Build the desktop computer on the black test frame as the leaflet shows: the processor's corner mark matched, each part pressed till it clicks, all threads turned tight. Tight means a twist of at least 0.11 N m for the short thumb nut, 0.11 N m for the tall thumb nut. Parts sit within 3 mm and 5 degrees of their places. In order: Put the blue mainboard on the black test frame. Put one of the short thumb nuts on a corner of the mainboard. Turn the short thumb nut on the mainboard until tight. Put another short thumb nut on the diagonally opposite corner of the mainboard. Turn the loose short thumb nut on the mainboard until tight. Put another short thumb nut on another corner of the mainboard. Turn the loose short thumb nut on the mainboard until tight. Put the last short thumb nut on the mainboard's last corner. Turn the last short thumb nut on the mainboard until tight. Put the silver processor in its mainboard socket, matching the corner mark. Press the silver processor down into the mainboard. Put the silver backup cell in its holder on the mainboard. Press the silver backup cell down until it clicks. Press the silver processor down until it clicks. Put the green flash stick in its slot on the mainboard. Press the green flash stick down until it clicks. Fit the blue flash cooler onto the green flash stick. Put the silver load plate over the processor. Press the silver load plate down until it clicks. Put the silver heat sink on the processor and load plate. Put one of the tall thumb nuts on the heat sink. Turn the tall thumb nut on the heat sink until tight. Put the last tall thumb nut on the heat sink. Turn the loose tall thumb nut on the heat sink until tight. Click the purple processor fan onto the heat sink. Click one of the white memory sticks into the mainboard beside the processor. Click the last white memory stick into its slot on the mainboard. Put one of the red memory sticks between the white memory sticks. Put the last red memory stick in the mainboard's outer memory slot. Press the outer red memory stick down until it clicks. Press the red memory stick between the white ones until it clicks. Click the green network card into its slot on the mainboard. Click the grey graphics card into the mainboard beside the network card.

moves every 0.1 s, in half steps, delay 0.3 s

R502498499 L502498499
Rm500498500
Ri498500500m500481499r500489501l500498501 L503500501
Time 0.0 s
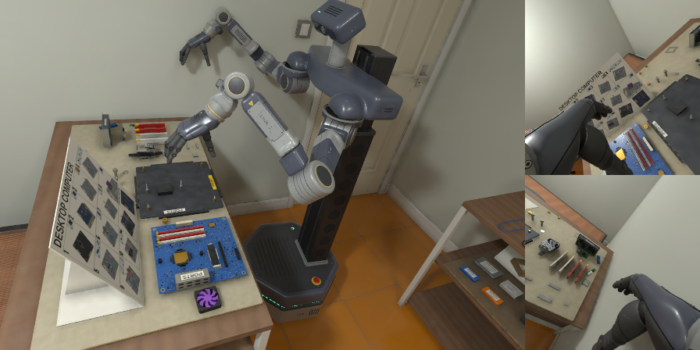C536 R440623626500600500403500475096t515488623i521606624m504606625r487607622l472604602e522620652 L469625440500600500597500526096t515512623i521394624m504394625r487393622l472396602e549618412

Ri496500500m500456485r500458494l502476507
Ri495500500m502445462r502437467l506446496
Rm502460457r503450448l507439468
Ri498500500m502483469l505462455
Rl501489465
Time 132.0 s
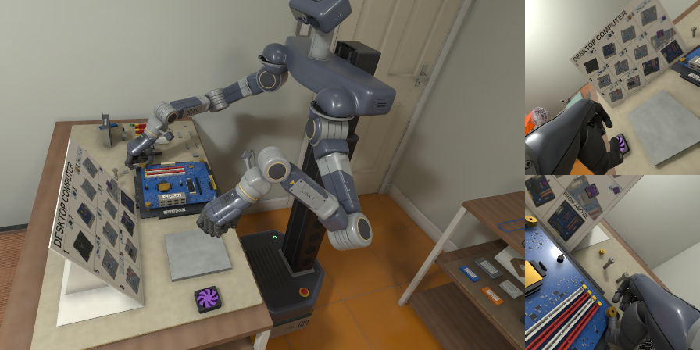C536 R412690503500600499418500442010t515529607i518564607m506543574r490541566l479539559e472648586 L494653396500600500594500535009t518471607i517436608m506456574r490460566l478461559e581648402

R482500532t498500500e503494512
R480500537i500499500
R470500516
R462498483i500496499
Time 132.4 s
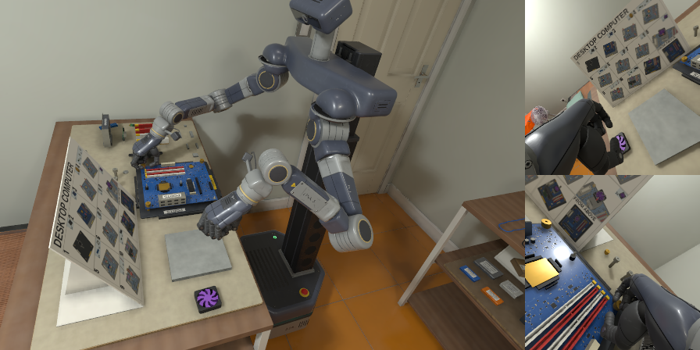C536 R414690505500600500419500442011t519530606i518568608m506543574r490541566l479539559e474648589 L494653395500600500593500536009t518471607i517436608m506456574r490460566l478461559e581648402

R482498471i500499500
R513500476
R521498473
R522498470
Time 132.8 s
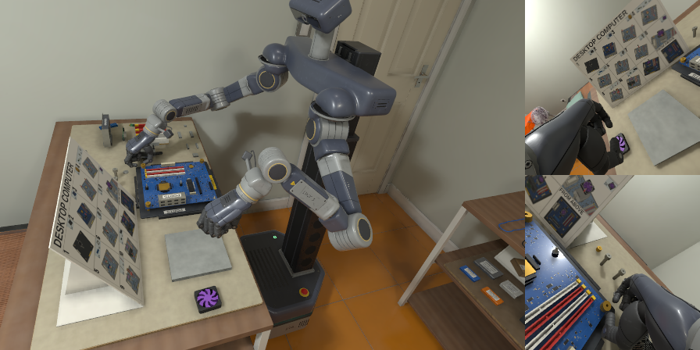C536 R407690505500600500418500442009t517530607i518564608m506543574r490541566l479539559e471646586 L494653395500600500594500535009t518471607i517436608m506456574r490460566l478461559e581648402

R535498488t506501499e507506503
R546500507t508503498e522512524
R521500523
R492498526t500501500
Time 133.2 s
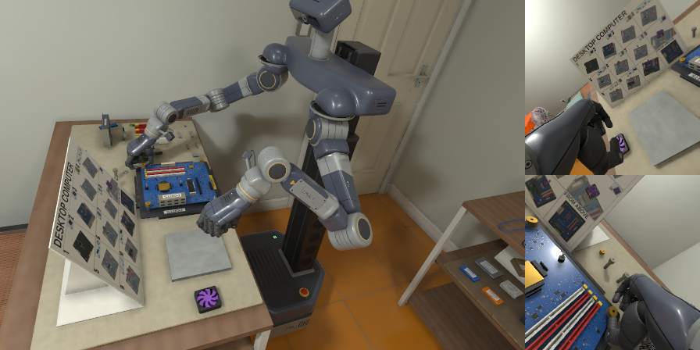C536 R412690503500600499418500442010t516528607i518564608m506543574r490541566l479539559e472648586 L494653396500600500594500535009t518471607i517436608m506456574r490460566l478461559e581648402

R482498532
R480500537t498499500
R470500516t499499500
R462498483i500495498
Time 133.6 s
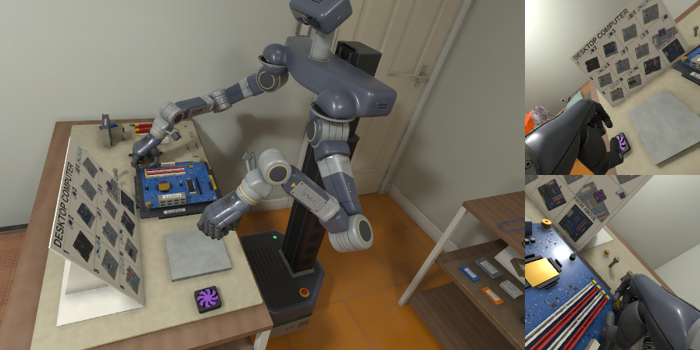C536 R414690505500600500419500442010t519531606i518568609m506543574r490541566l479539559e474648589 L494653395500600500593500536009t518471607i517436608m506456574r490460566l478461559e581648402

R482498471i500499499
R512500474
R521498473i500501500e494498490
R522498470
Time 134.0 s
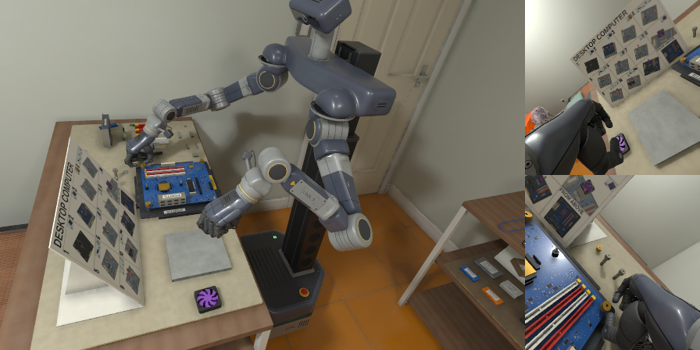C536 R407690505500600500418501442009t517529606i518563607m506543574r490541566l479539559e471647586 L494653395500600500594500535009t518471607i517436608m506456574r490460566l478461559e581648402

R537498487t506501500
R548500506t508503499
R521500523t504502499
R492500526t500500499
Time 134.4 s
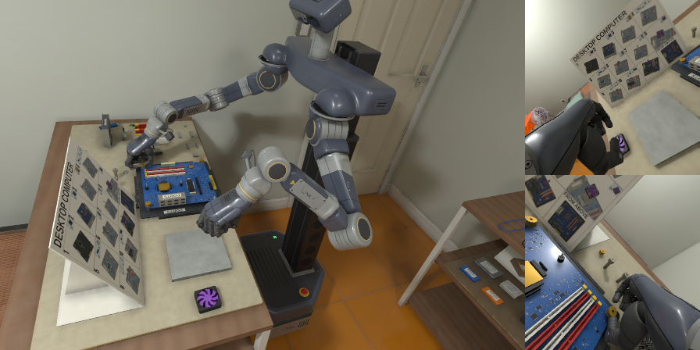C536 R412690503500600499418500442010t516528607i518564607m506543574r490541566l479539559e472647586 L494653396500600500594500535009t518471607i517436608m506456574r490460566l478461559e581648402

R482500532
R480500537t498500500
R470500516i500495499
R461498482i500495499e468480475
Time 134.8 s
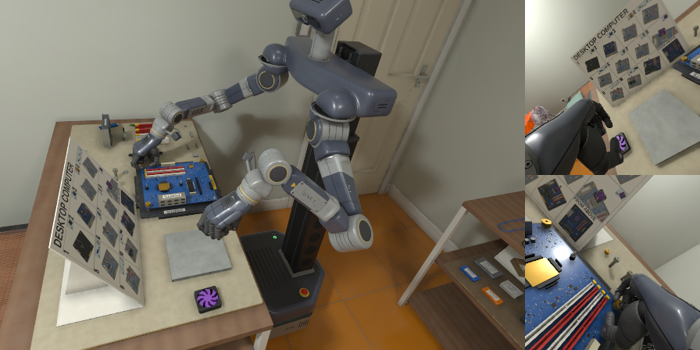C536 R414690506500600500419500442011t519530606i518568608m506543574r490541566l479539559e474649589 L494653395500600500593500536009t518471607i517436608m506456574r490460566l478461559e581648402

R482498471i500498500
R513498476i500500501
R522498475t501500500i500501500
R522498470
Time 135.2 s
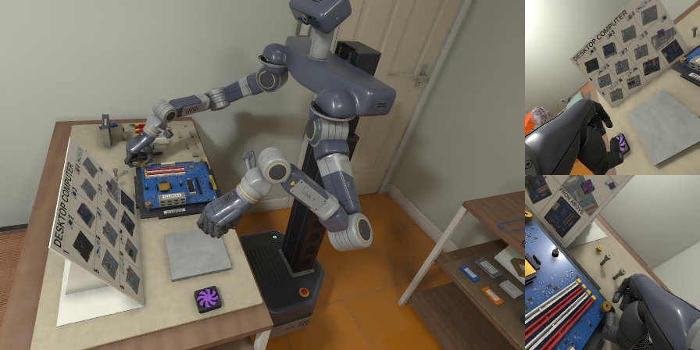C536 R407690505500600500418500442008t517530606i518563608m506543574r490541566l479539559e471646587 L494653395500600500594500535009t518471607i517436608m506456574r490460566l478461559e581648402

R536498486t506500500
R550500505t508501499
R522500522e516504523
R492498526t500501499
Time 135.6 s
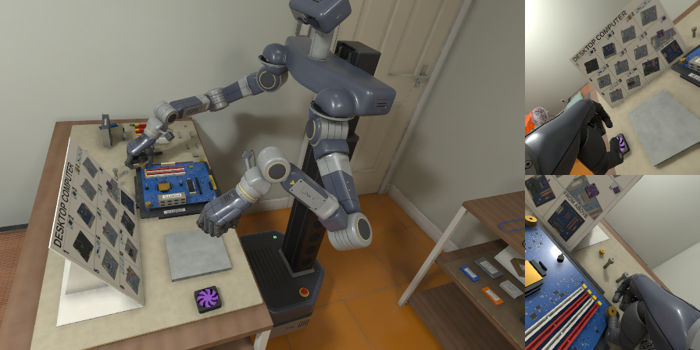C536 R412690503500600499418500442010t515529607i518564608m506543574r490541566l479539559e472648586 L494653396500600500594500535009t518471607i517436608m506456574r490460566l478461559e581648402

R482500532
R480500537t499500500
R470500516i500495499
R462498483i500495499
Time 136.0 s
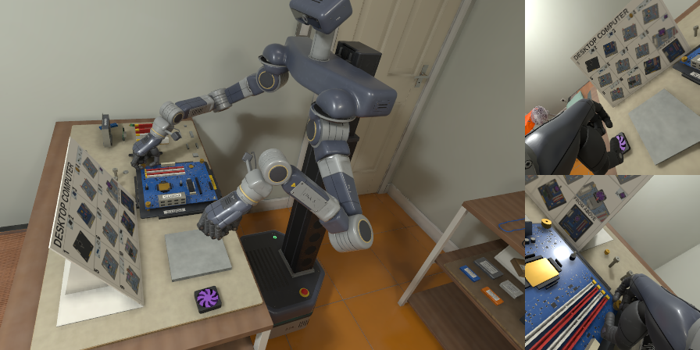C536 R414690505500600500419500442011t518530606i518568609m506543574r490541566l479539559e474648589 L494653395500600500593500536009t518471607i517436608m506456574r490460566l478461559e581648402

R482498471i500499500
R513500478
R527498491t500501500
R527496498498496501500t502501500
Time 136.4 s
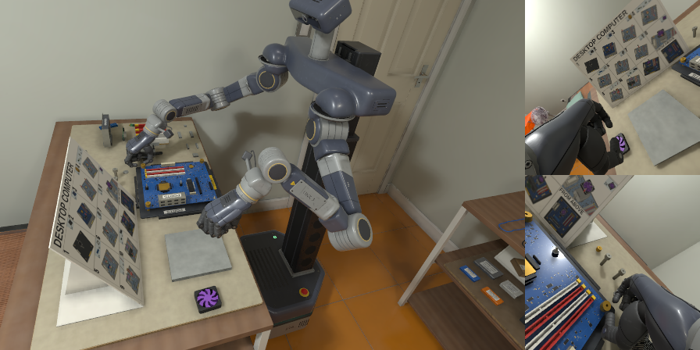C536 R407690505500600500418500442009t517529606i518563608m506543574r490541566l479539559e471646587 L494653396500600500594500535009t518471607i517436608m506456574r490460566l478461559e581648402

R515494502500470500500t503501500e497484518
R503492505502444499500
R498492504500434500500
R498496501498432501500t499500500
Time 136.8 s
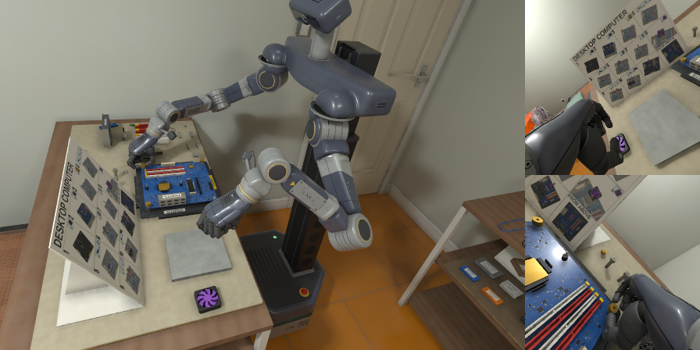C536 R412690504500600500424500435009t517530606i518564608m506543574r490541566l479539559e472646589 L494653395500600500594500535009t518471607i517436608m506456574r490460566l478461559e581648402

R500498500498432501500t499500500
R503498501500436500500
R502496499500460500500
hold
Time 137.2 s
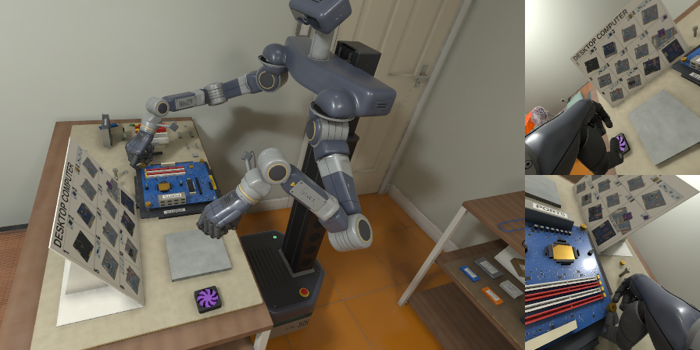C536 R411689505500600500465500406009t517530607i518564608m506543574r490541566l479539559e468641588 L494653395500600500594500535009t518471607i517436608m506456574r490460566l478461559e581648402

R502500503500498500500
R502500503
hold
Rt500504500i500496500
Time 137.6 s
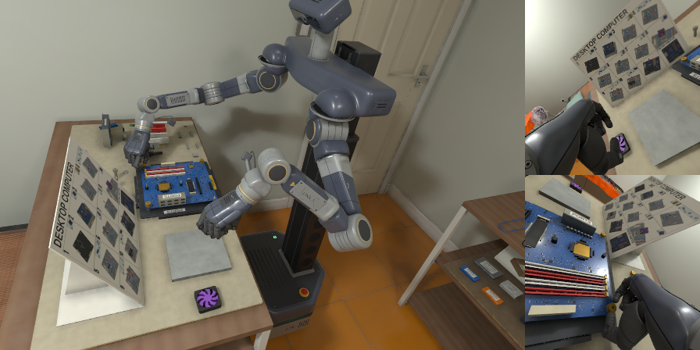C536 R411689504500600500483500402009t517530607i518564608m506543574r490541566l479539559e466640586 L494653395500600500594500535009t518471607i517436608m506456574r490460566l478461559e581648402

Rt500505500i500495500
Ri500495500
Rt501500500i500499500
Rt501509495i502489494m500500498r500500499l500501499
Rt503520487i505480486m500500497r500500497l501500498
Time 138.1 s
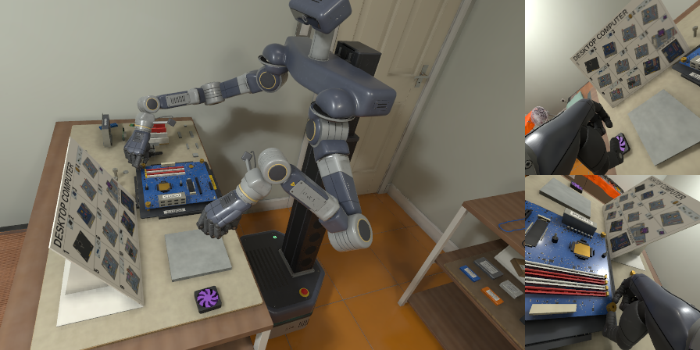C536 R411689504500600500483500402004t517533607i518561609m506543574r490541566l479539559e466640586 L494653395500600500594500535009t518471607i517436608m506456574r490460566l478461559e581648402

R501498502500504500500t504527481i507474479m500500497l501501497
R502498503500524500500t504526481m500500497r500500497
R502498503498544501500t504527480i507472478m500500497r500500497l501500497e513502522
R502498503498554501500m500500497l500500498
R501498502500556500500m500500497r500500497l500500498
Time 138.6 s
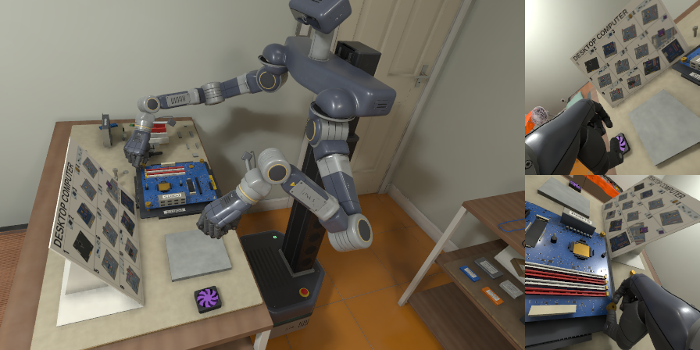C536 R411689504500600500475501403002t517535606i518561608m506543571r490541562l479540557e467641587 L494653395500600500594500535009t518471607i517436608m506456574r490460566l478461559e581648402

R501498502500556500500m500500497l500500498
R501498502500556500500m500500497r500501497l500501498
R501500502500558500500
R501500502500558500500m500501498r500501498l500501498
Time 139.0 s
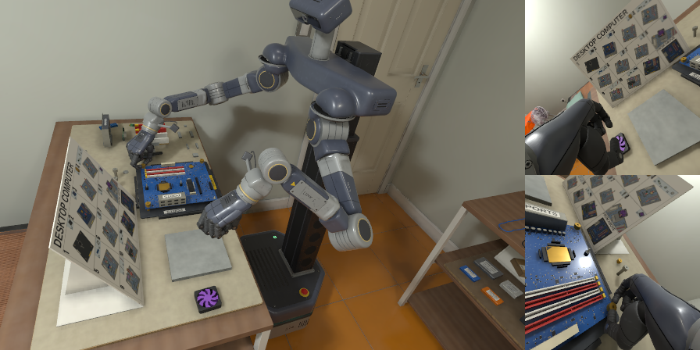C536 R411689505500600500438500421002t517535606i518561609m506543567r490540559l479540554e470642591 L494653395500600500594500535009t518471607i517436608m506456574r490460566l478461559e581648402

R499500503500556500500e496514474
R499500503500556500500
R499500503502558499500i507472477m500501499r499501499l500501499
R499500503502558499500
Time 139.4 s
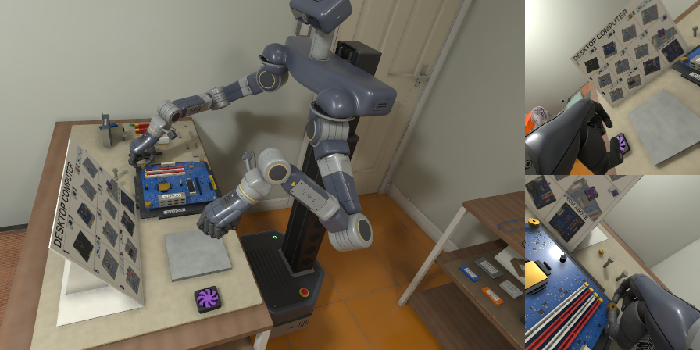C536 R412689505500600500412500453002t516535606i518561609m506544564r490541557l478541551e472646587 L494653395500600500594500535009t518471607i517436608m506456574r490460566l478461559e581648402

R499500505500558500500e487506454
R499500505500558500500
R500500504502558499500
R499500503502558499500
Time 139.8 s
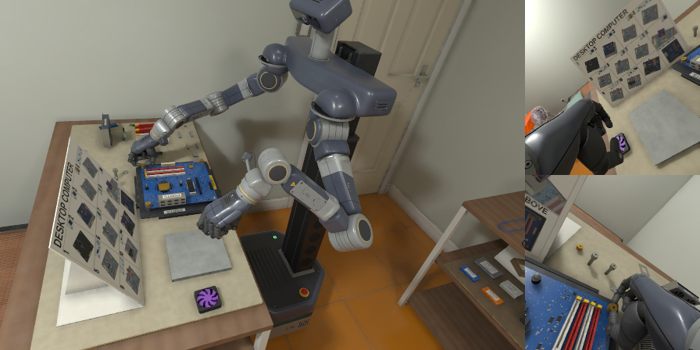C536 R412689505500600500400500494003t513535606i518561608m506545563r490542556l478542551e470649579 L494653395500600500593500535009t518471607i517436608m506456574r490460566l478461559e581648402

R501500502500558500500t510527479i507473479r500501500e483492445
R501500502500554500500
R501500502502534499500
hold
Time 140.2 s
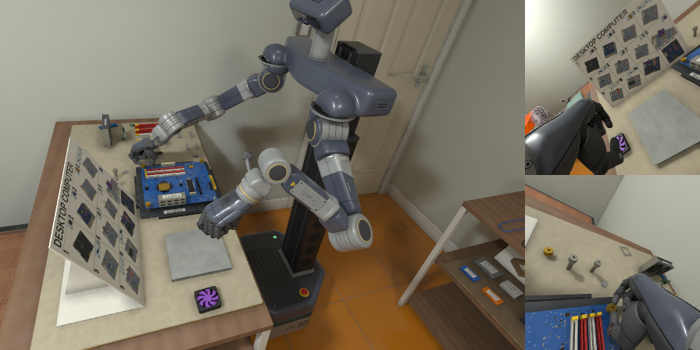C536 R412688505499600500407500536002t511535606i518560608m506545563r490542556l478542551e467649568 L494653395500600500594500535009t518471607i517436608m506456574r490460566l478461559e581648402

Rt512528478
hold
hold
hold
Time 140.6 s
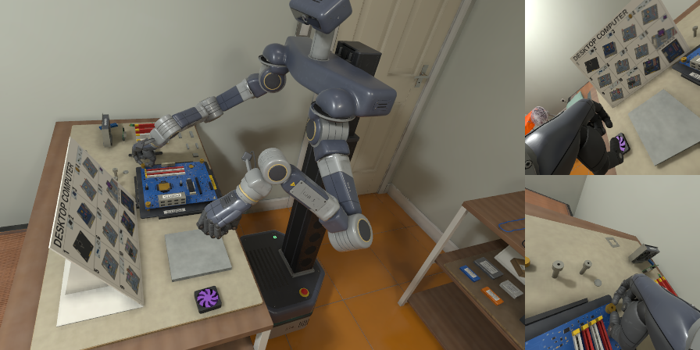C536 R412688505499600500413499549002t511535607i518559608m506545563r490543556l478542551e466649564 L494653395500600500594500535009t518471607i517436608m506456574r490460566l478461559e581648402

hold
Rt507516490i503485491
Rt500499500i500499500
Rt500498500i500501500
Rt500497500i499503500
R502500499499500498500t501496500i499504500
Rt503496500i499505500m500499503r500499502l500499501
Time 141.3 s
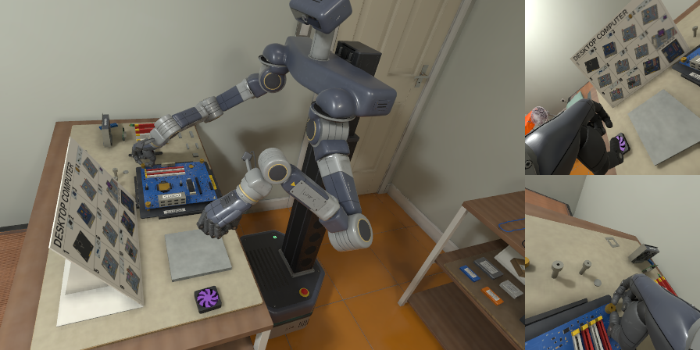C536 R412688505499600500413499550003t510534607i518559608m506545563r490543556l478542551e466649564 L494653395500600500594500535009t518471607i517436608m506456574r490460566l478461559e581648402

Rt505497500i500503500m500499506r500500504l501497503
Rt505499500m500498507r500499504l500499504
Rm500499507r501497504l501499503
Rt502501500m500500505r500498504l501499506
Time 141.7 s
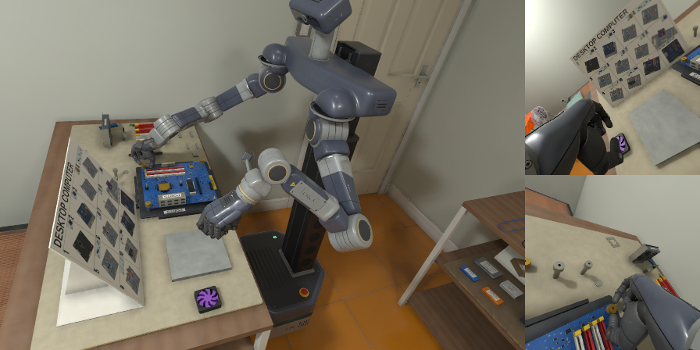C536 R412688505500600500413500550010t513529607i518564608m506544566r490542558l478540552e466649564 L494653395500600500594500535009t518471607i517436608m506456574r490460566l478461559e581648402

Rr500499505
hold
Rm500500501
R501494502r500500501
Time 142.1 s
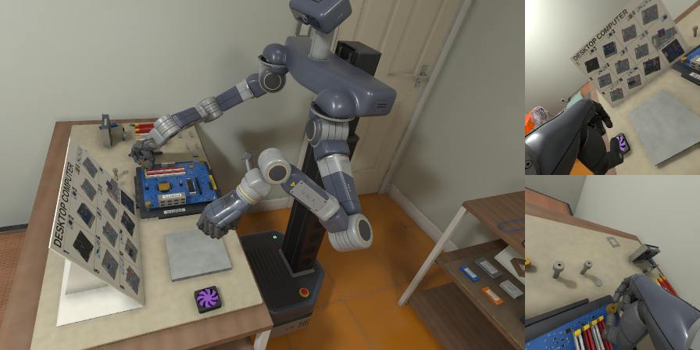C536 R412689505500600500413500550009t517530607i518565608m506544573r490540564l479539558e466649564 L494653395500600500594500535009t518471607i517436608m506456574r490460566l478461559e581648402

R501482502
R501474502
R501474502
R501480502
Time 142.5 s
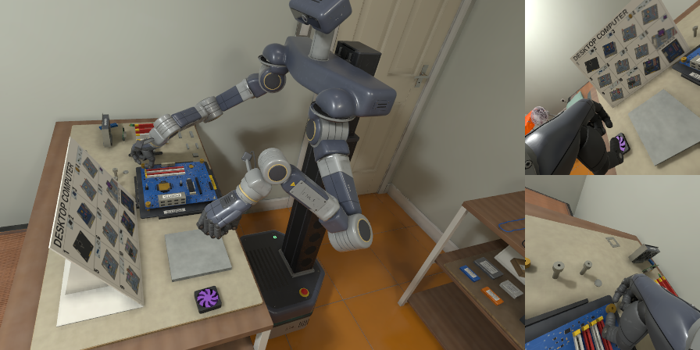C536 R412687505500600500413500550009t517530607i518565608m506543574r490540566l479539559e466648564 L494653395500600500594500535009t518471607i517436608m506456574r490460566l478461559e581648402

R501488502
hold
hold
hold
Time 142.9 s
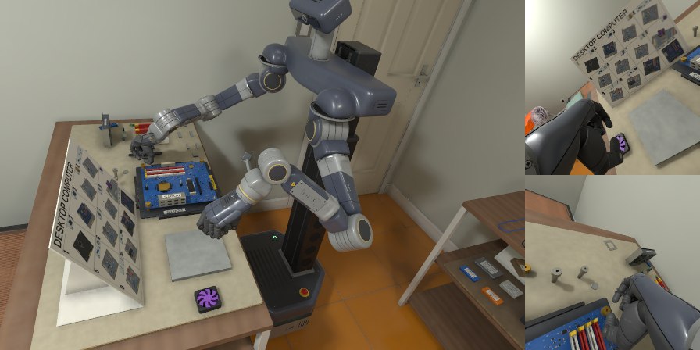C536 R412683505500600500413500550009t517530607i518565608m506543574r490540566l479539559e465647563 L494653395500600500594500535009t518471607i517436608m506456574r490460566l478461559e581648402

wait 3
R495498491500492500500t500496500i499503500
R488498477500480500500
R479496457500462500500
R468494440500446500500e482474490
R462492429498438501500e480470486
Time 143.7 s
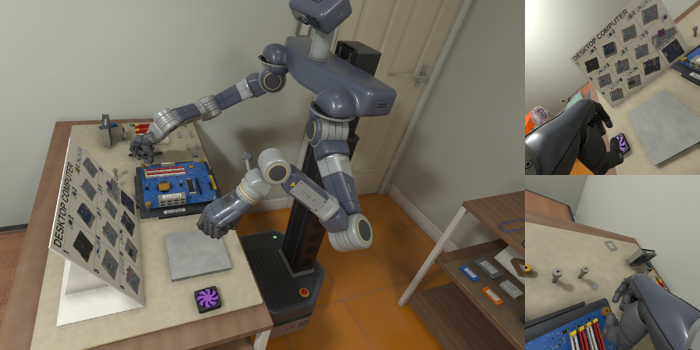C536 R411683503500600500411500546012t517528607i517566608m506543574r490540566l479539559e464646563 L494653395500600500594500535009t518471607i517436608m506456574r490460566l478461559e581648402

R460492426498436501500e482472483
R461492423498434501500e483472475
R461490423498434501500
R460490426498436501500
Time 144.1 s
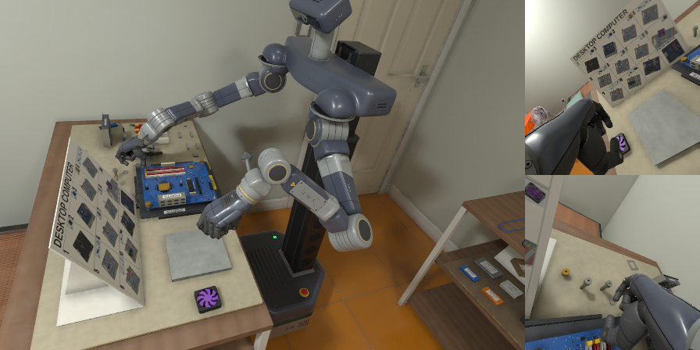C536 R404682490501600501400501507014t517526607i517568608m506543574r490540566l479539559e460640560 L494653395500600500594500535009t518471607i517436608m506456574r490460566l478461559e581648402

R463496431498440501500
R474520448498454501500
R483544468497472502500
R492544486497486502500
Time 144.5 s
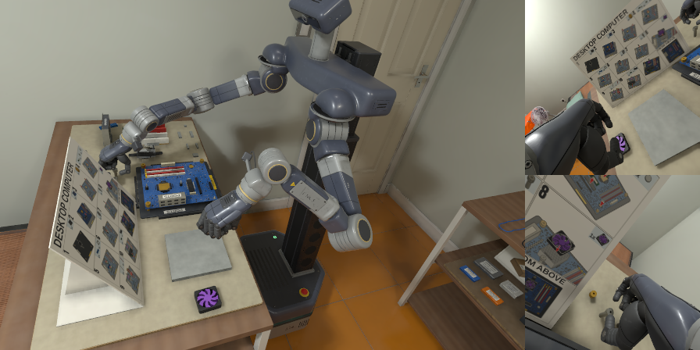C536 R394681473501600501409501459014t517526607i517568608m506543574r490540566l479539559e457634551 L494653395500600500594500535009t518471607i517436608m506456574r490460566l478461559e581648402

R499530498
R502514503
hold
hold
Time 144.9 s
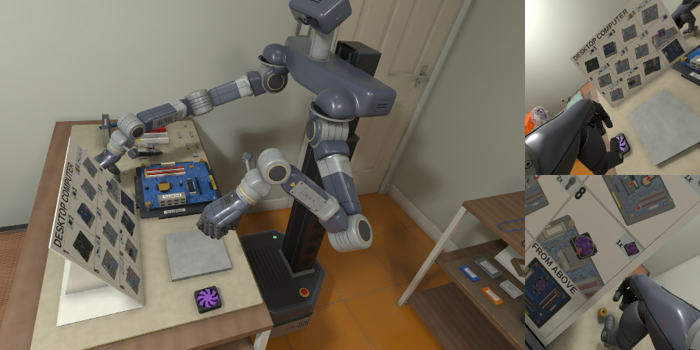C536 R391688466500600500418500442014t517526607i517568608m506543574r490540566l479539559e458635546 L494653395500600500594500535009t518471607i517436608m506456574r490460566l478461559e581648402

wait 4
R504502502
R504508502
R504518502
R503526501
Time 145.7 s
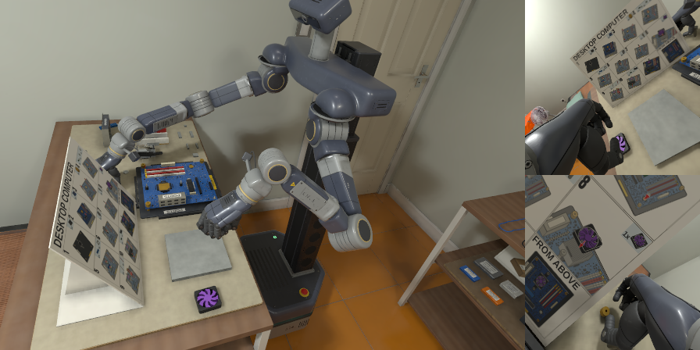C536 R391690466500600500418500442014t517526607i517568608m506543574r490540566l479539559e459636546 L494653395500600500594500535009t518471607i517436608m506456574r490460566l478461559e581648402

R501524502
R502514503
R502506503
hold
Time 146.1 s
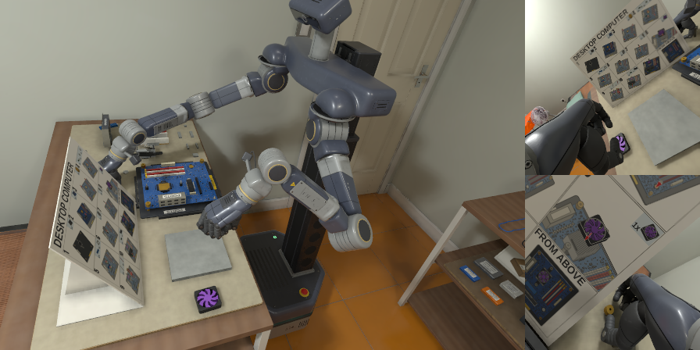C536 R391694466500600500418500442014t517526607i517568608m506543574r490540566l479539559e460638545 L494653395500600500594500535009t518471607i517436608m506456574r490460566l478461559e581648402

hold
hold
hold
Re491484501
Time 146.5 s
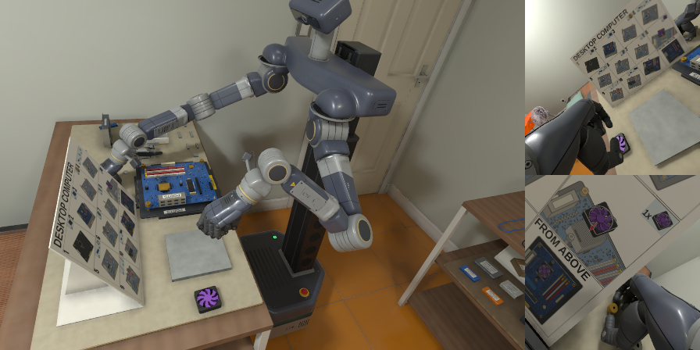C536 R391696466500600500418500442014t517526607i517568608m506543574r490540566l479539559e460638545 L494653395500600500594500535009t518471607i517436608m506456574r490460566l478461559e581648402

Re486472504
Re485470502
Re485468502
Re486468499
Re487466498
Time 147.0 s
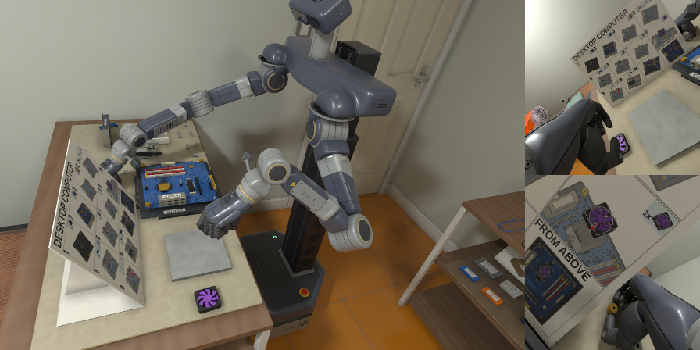C536 R391696466500600500418500442014t517526607i517568608m506543574r490540566l479539559e458633546 L494653395500600500594500535009t518471607i517436608m506456574r490460566l478461559e581648402

Re488464496
Re491468493
Re492470491
hold
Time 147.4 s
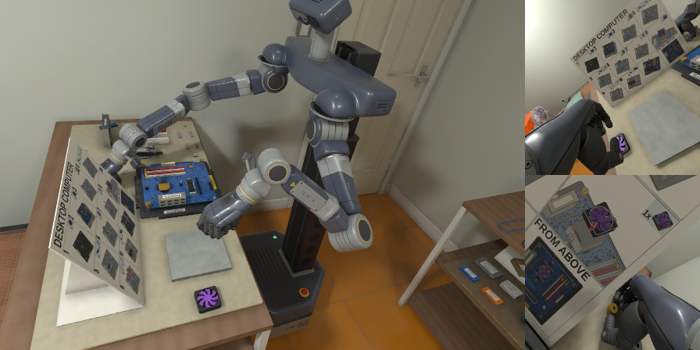C536 R391696466500600500418500442014t517526607i517568608m506543574r490540566l479539559e454626546 L494653395500600500594500535009t518471607i517436608m506456574r490460566l478461559e581648402

hold
hold
Rt500503500i500497500
Rt501505500i501494500
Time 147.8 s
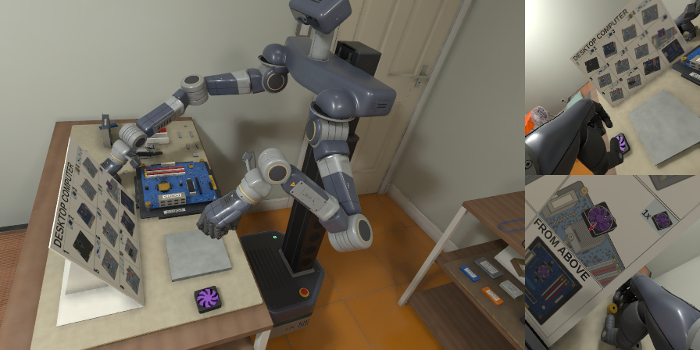C536 R391696466500600500418500442014t517526607i517568608m506543574r490540566l479539559e453622546 L494653395500600500594500535009t518471607i517436608m506456574r490460566l478461559e581648402

hold
Rt500503500i501494500
Ri501494500
Rt500502500i501494500
Rt500499499i500499499
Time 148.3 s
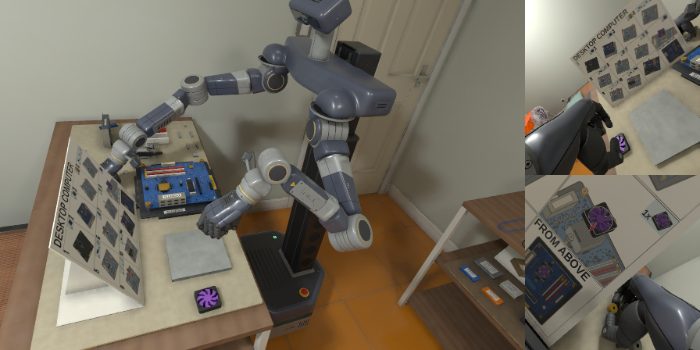C536 R391696466500600500418500442007t518531607i518561608m506543574r490540566l479539559e453622546 L494653395500600500594500535009t518471607i517436608m506456574r490460566l478461559e581648402

Rt500502498i500498498m500500499r500500499l500501499
Rt501505497i501496496m500500497r500500497l501500497
Ri501495497l501500497
Rt501506498i501493497m500500497r500500497l501500497
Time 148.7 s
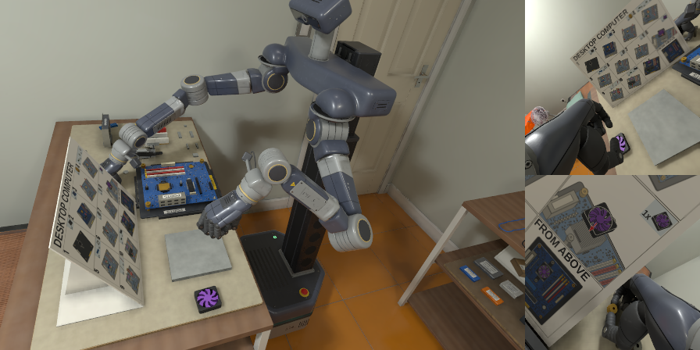C536 R391696466500600500418500442006t517531606i518559608m506544574r490540566l479539559e453622546 L494653395500600500594500535009t518471607i517436608m506456574r490460566l478461559e581648402

R502488503t500505498m500500497r500500497l501500497
R502474503m500500497
R501452502m500500497r500500497l500500498e492472507
R501432502e491460512
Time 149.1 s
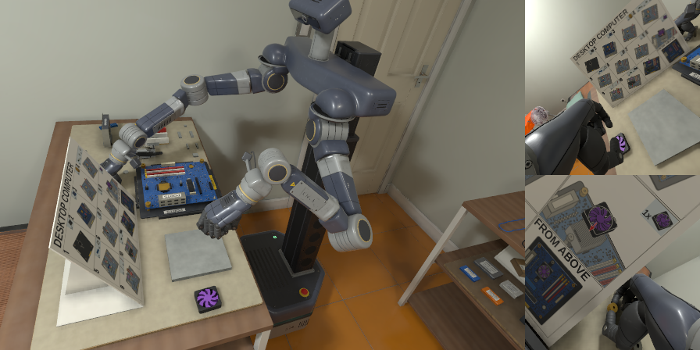C536 R391695466500600500418500442004t518533606i518559608m507544570r490540562l479539555e453621546 L494653395500600500594500535009t518471607i517436608m506456574r490460566l478461559e581648402

R502418503m500500497r500501497l500501498e490458511
R504412502e493458511
R504410502m500500497e495456510
R504412502r500501499l500501499e495458503
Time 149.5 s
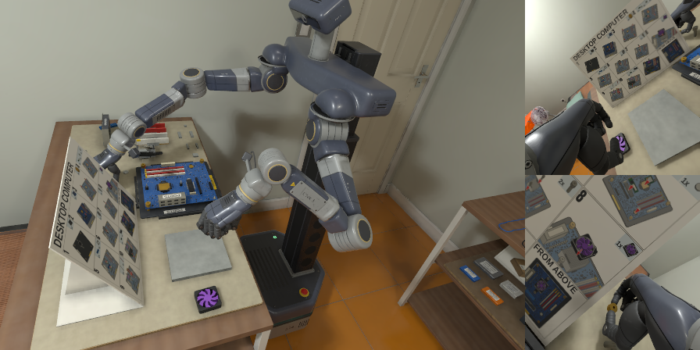C536 R391682466499600500418500443004t518533606i518559608m507544567r490540559l479539553e451613549 L494653395500600500594500535009t518471607i517436608m506456574r490460566l478461559e581648402

R507410503e496458505
R514410503500498500500m500501499r499501499e499456510
R525410503499496498500e500454512
R537408503499494498500m500501499r499501499l500501499
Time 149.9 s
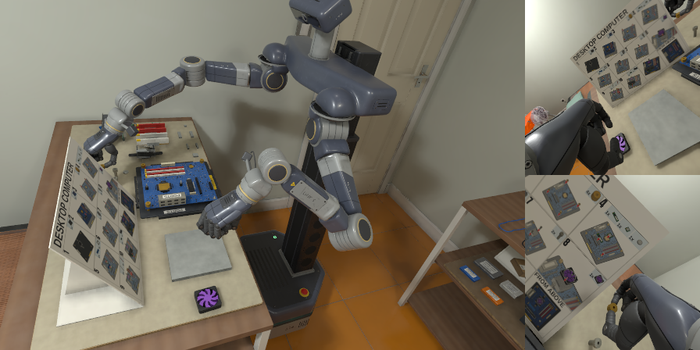C536 R392662466499600500418499442004t518533606i518559608m507544564r490541557l479541552e450603552 L494653395500600500594500535009t518471607i517436608m506456574r490460566l478461559e581648403

R555418506500490500500
R572428508500488500500
R588444507500486500500e507464538
R600458507500484500500e507466535
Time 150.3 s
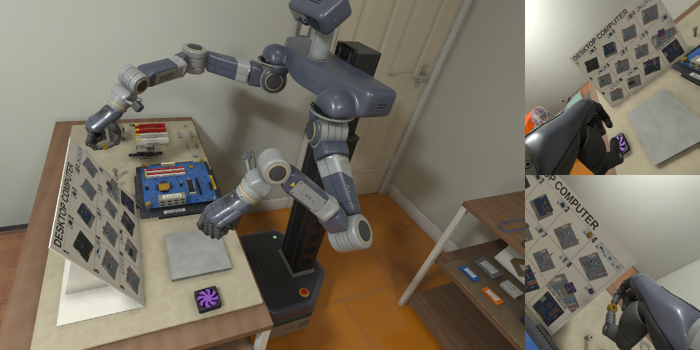C536 R400643467500600500421499438004t518533606i518559608m507545563r490542556l478542551e451593557 L494653395500600500594500535009t518471607i517436608m506456574r490460566l478461559e581648402

R608476510500482500500e507474535
R616488510499480498500e507482531
R618496511499480498500e507486526
R620498510500480500500e506488517
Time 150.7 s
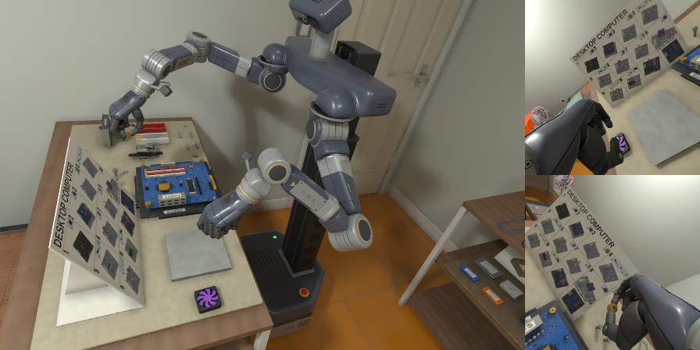C536 R421633468499600499429499430004t518533606i518559608m507545563r490542556l478542551e453586565 L494653395500600500594500535009t518471607i517436608m506456574r490460566l478461559e581648402

R619500508500480500500e503492510
R617502509499482498500e504490502
R615508508499482498500e502490496
R607518508500482500500e498496489
